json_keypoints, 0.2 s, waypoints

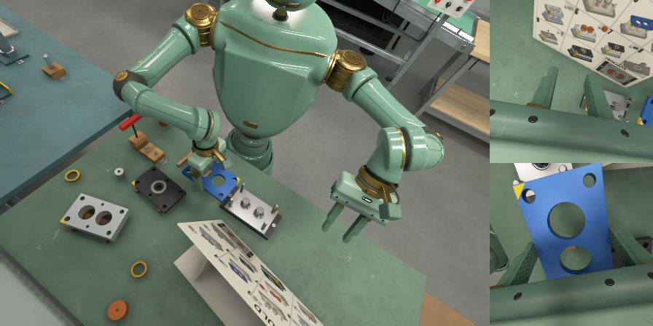R 458 -44 129, 4 16 -99, 96 -29 0, 96. L 582 288 311, 46 -8 -89, -17 -99 0, 37. Base. Camera 823 84 798, -56 -6 -83, -31 94 14
{"right": {"points": [452.8, -62.5, 247.6, 402.5, -26.9, 129.5, 513.4, -60.7, 129.0]}, "left": {"points": [527.2, 296.7, 417.8, 577.1, 259.5, 311.3, 586.9, 315.7, 311.5]}, "base": [0.0, 0.0, 0.000]}

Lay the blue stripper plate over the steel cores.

{"right": {"points": [472.2, -15.0, 250.8, 427.0, 19.5, 132.7, 528.5, -9.6, 132.6]}, "left": {"points": [526.9, 297.0, 417.8, 576.8, 259.6, 311.4, 586.6, 315.9, 311.5]}, "base": [-0.1, -0.2, 0.000]}
